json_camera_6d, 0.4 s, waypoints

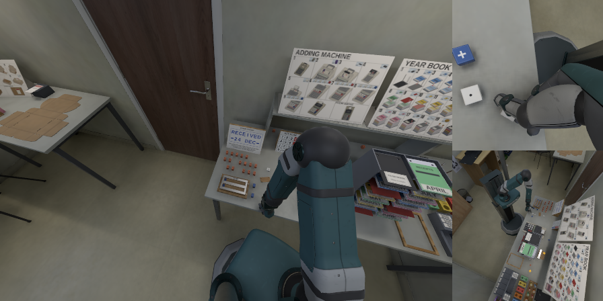R 190 297 823, -27 3 96, 36 93 7, 0, tips 54 47 116, 21 47 122, 5 37 105. Base. Camera 850, 0 -59 -81
{"arm": {"position": [0.190, 0.297, 0.823], "rotation": [0.894, -0.363, 0.264, 0.358, 0.931, 0.068], "gripper": 0.000, "thumb": [0.054, 0.047, 0.116], "index": [0.021, 0.047, 0.122], "middle": [0.005, 0.037, 0.105]}, "base": [0.000, 0.000, 0.000]}

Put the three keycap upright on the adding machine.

{"arm": {"position": [0.203, 0.288, 0.810], "rotation": [0.881, -0.383, 0.276, 0.377, 0.923, 0.078], "gripper": 0.000, "thumb": [0.053, 0.048, 0.116], "index": [0.021, 0.048, 0.122], "middle": [0.005, 0.038, 0.105]}, "base": [0.000, 0.000, 0.000]}
